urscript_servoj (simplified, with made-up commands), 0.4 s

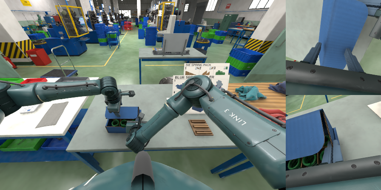R joints 87 -7 -134 101 -157 89 139, 466 26 117, 89 -2 -46, -3 -100 -2, 2. L joints 87 39 -95 110 69 -79 163, 476 135 193, 28 1 -96, -96 1 -28, 62. Torso joints 490. Base. Head 0 40. Camera 113 0 607, 76 0 -65, 0 -100 0
right: servoj([1.5237, -0.1146, -2.3340, 1.7661, -2.7404, 1.5456, 2.4218])
right: rq_move(250)
left: servoj([1.5099, 0.6793, -1.6667, 1.9118, 1.2076, -1.3823, 2.8410])
left: rq_move(112)
set_torso([0.490])
set_base([0.000, 0.000, 0.0000])
set_head([0.0003, 0.7033])

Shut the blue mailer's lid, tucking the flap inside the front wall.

right: servoj([1.5233, -0.1133, -2.3341, 1.7648, -2.7440, 1.5432, 2.4209])
right: rq_move(199)
left: servoj([1.5077, 0.6780, -1.6688, 1.9092, 1.2055, -1.3812, 2.8405])
left: rq_move(111)
set_base([0.000, 0.000, 0.0001])
